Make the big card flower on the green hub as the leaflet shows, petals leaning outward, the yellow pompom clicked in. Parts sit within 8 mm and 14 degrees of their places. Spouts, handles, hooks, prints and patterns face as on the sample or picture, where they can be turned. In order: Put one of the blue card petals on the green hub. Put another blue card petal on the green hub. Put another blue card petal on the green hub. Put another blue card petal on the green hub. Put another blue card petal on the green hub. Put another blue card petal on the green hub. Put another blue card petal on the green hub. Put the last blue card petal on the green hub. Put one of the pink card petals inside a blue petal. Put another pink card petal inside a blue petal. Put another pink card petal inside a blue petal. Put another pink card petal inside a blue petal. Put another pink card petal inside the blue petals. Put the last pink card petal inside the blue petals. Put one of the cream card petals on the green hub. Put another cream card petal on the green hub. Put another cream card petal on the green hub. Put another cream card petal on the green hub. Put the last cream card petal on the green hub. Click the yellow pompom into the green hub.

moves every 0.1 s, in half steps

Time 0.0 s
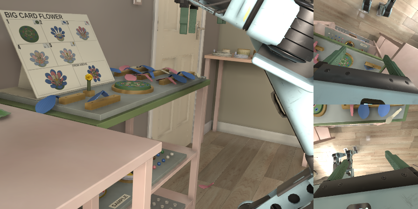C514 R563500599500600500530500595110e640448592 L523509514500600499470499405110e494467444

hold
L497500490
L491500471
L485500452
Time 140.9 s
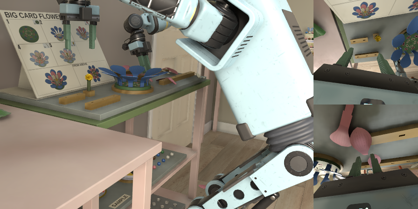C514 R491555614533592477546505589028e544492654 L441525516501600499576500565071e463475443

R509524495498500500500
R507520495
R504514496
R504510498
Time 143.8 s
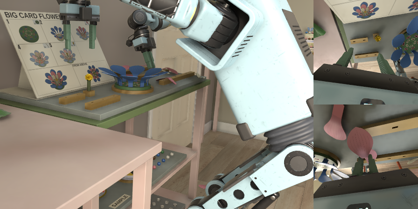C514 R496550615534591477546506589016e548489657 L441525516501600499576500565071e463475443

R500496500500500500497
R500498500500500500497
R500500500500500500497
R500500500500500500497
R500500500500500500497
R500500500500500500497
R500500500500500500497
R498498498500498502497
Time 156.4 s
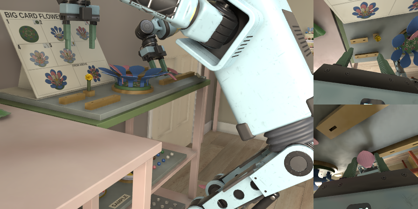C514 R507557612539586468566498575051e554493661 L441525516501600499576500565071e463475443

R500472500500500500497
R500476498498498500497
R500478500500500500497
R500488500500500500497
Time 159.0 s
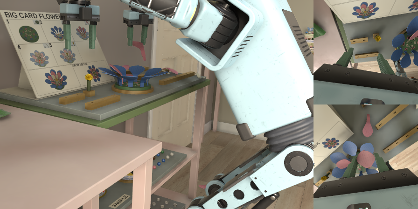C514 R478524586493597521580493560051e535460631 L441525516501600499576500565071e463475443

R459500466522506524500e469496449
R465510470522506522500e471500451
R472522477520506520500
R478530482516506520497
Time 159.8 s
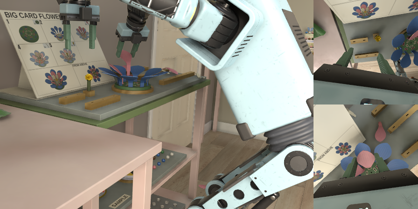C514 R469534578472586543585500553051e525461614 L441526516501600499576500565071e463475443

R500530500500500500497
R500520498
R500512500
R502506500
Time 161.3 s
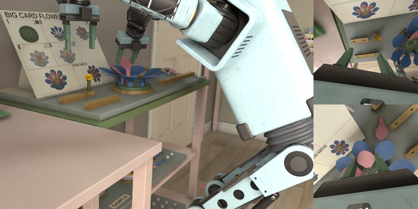C514 R469541579472586544585500553051e523464614 L441526516501600499576500565071e463475443

R500508500
R500512502498500500500
R500514500496500498497
R498512502496500498497
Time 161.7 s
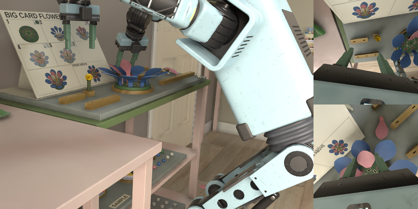C514 R469543579473586543585500553051e523466614 L441525516501600499576500565071e463475443

R498514500498500500497
R500514500498500500497
R500512498
R500508500500500500497
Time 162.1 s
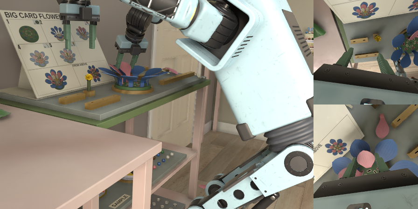C514 R469546579473587542585500553051e523467615 L441525516501600499576500565071e463475443

hold
R500504498500500500497
R500504498498500500497
R500502498498500500497
hold
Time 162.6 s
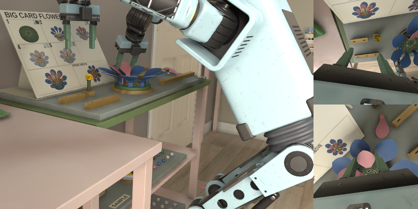C514 R469546579473587542585501553050e523467615 L441525516501600499576500565071e463475443

hold
R500502498500500500510
R500502498500500500509
hold
hold
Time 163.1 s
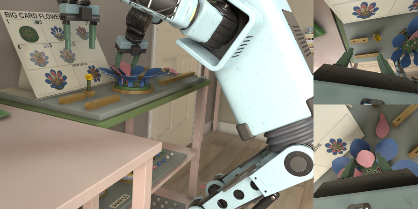C514 R469546579473587542585500553059e522467615 L441526516501600499576500565071e463475443

R500492500
R502482496
R505472494
R507460491
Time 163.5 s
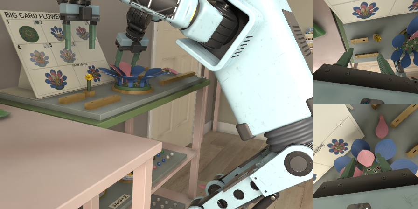C514 R469543578473587542585501553059e523466615 L441525516501600499576500565071e463475443

R506454503498504500497e516472504
R505456529494508497500
R504474557492510497497
R502502581492510495500
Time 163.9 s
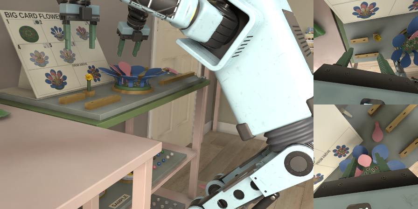C514 R471534582475588540587501550054e528461620 L441525516501600499576500565071e463475443

R499522588494510495497
R495530584496510498500e521518552
R496534576496508498497e520518544
R497534568496508498500e516520538
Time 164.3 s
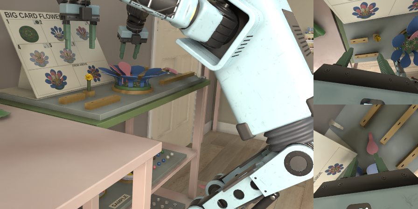C514 R470540602481591538590501543047e533465632 L441526516501600499576500565071e463475443

R498532558496506498497
R497530550498504500500
R498530542498504500497
R498528536498504500500
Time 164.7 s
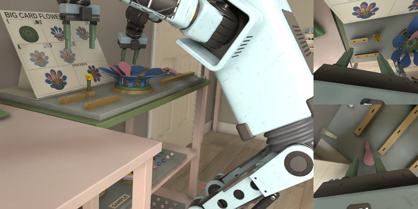C514 R470546613483592537592501539042e535470639 L441525516501600499576500565071e463475443

R499524528498504498497
R498518520
R499512512500502500497
hold
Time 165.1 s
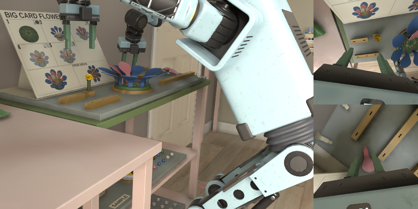C514 R470551618485592536593501537035e536473641 L441525516501600499576500565071e463475443

R500500500500500500497
hold
R500500500500500500497
hold
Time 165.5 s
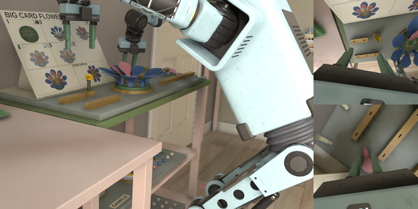C514 R470551619485592536593501537030e536473641 L441525516501600499576500565071e463475443

hold
R498514504
R495526510
R495530512502500498500
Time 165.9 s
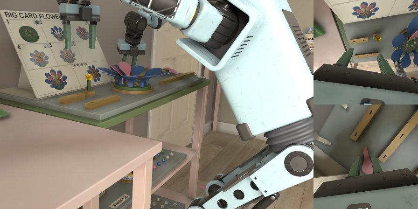C514 R469554619485592536593500537029e535475642 L441525516501600499576500565071e463475443

R495528512e492508495
R495524508e494508497
R497518508e498510502
R499516506
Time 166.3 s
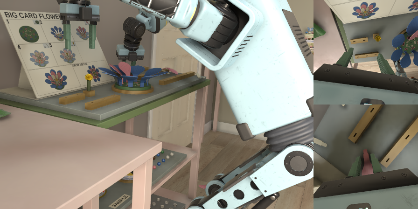C514 R468559622486592537593500537029e534477641 L441526516501600499576500565071e463475443

R499512506
hold
hold
R500500500500500500497
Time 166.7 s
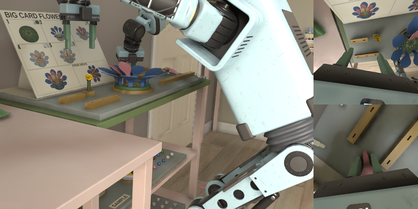C514 R468561622486592537593499537029e534478641 L441525516501600499576500565071e463475443

R500500500500500500497
hold
R500500500500500500497
hold
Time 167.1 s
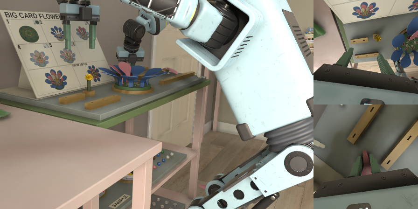C514 R468561622486592537593499537023e534479641 L441525516501600499576500565071e463475443

R500500500500500500497
hold
R498500500500500500497
hold
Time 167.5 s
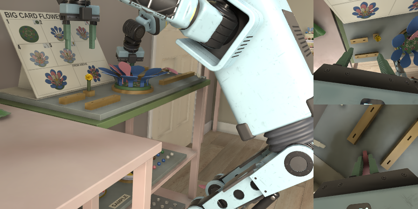C514 R468561622486592537593499537018e534479641 L441525516501600499576500565071e463475443

R500500498500500500497
hold
R500500500500500500497
hold
R500500500500500500497
R500498500500500500497
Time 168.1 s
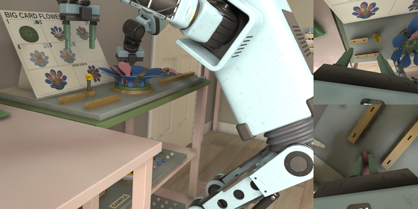C514 R468561622486592537593499537016e534479641 L441525516501600499576500565071e463475443

R500492500500500500497
R500486500500500500497
R500478500500500500497
R500472500500500500497
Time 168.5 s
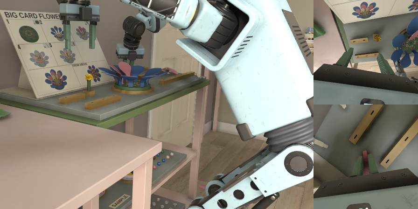C514 R468557622486592537593500537016e534477641 L441525516501600499576500565071e463475443

R502470500500500500497
R500472500500500500497
R500476500500500500497
R500480500500500500497
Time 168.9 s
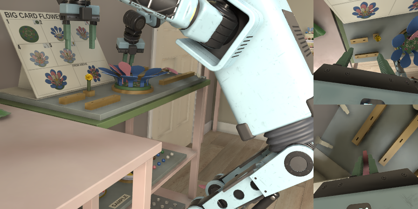C514 R468551622486592537593500537016e536474642 L441525516501600499576500565071e463475443

R500488500500500500497
R500496500500500500497
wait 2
R500500500500500500497
R500500500500500500497
R500500500500500500497
R500500500500500500497
R500498500500500500497e500492496
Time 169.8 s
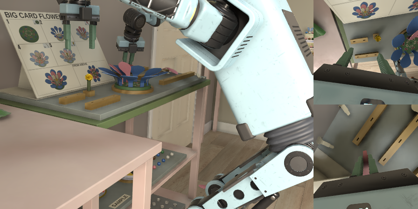C514 R468550622486592537593500537016e536474642 L441526516501600499576500565071e463475443

R500482500500500500497
R500462498498500500497
R503448494492498495500
R506446484487498491497
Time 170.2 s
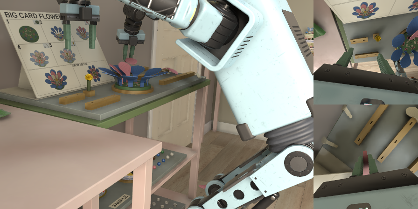C514 R469541621488594533593499538016e538470642 L441525516501600499576500565071e463475443

R510450461479496488497
R514456439473496485497e497490492
R518466423470496483497e491496489
R521478412468494481497e485504486
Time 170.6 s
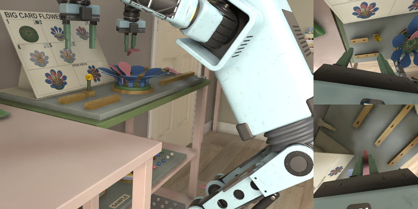C514 R472533607498599513591496541016e538468641 L441525516501600499576500565071e463475443

R523488408468494481497
R521494408468494483497
R521500408468494483500
R523504408468496483500
